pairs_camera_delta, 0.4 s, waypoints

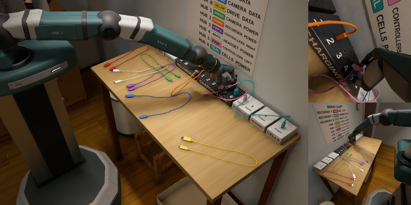R 322 -60 1287, 36 86 36, 78 -49 38, 5, tips 18 33 106, 18 61 108, 6 45 65. Base. Camera 897, -5 -73 -68

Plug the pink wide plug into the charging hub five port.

position x=+0 y=-3 z=-4 grip=-5 thumb thumb_x=+0 thumb_y=+3 thumb_z=-1 index index_x=+0 index_y=-3 index_z=-1 middle middle_x=+0 middle_y=+0 middle_z=+0 | base forward=+0 left=+0 turn_left=+0.0
